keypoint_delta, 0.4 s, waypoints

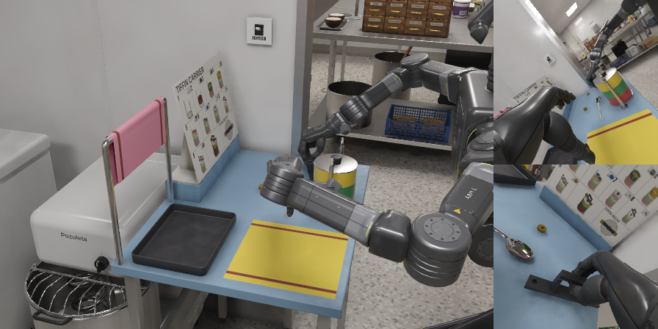R 204 775 1561, -14 99 3, -97 -14 18, 0, tips 16 44 122, 23 53 125, 6 50 124, -10 43 56, -22 42 51. L 105 613 1082, 6 87 50, -10 50 -86, 96, tips 15 12 123, 21 -106 124, 4 -106 125, -13 -107 122, -28 -104 102. Base. Camera 1642, 0 45 89, 100 0 0

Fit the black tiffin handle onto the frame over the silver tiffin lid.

R518357490465496498467490502t501507497i499496498m500495498r500500500l501499501 L500500500 B500500500
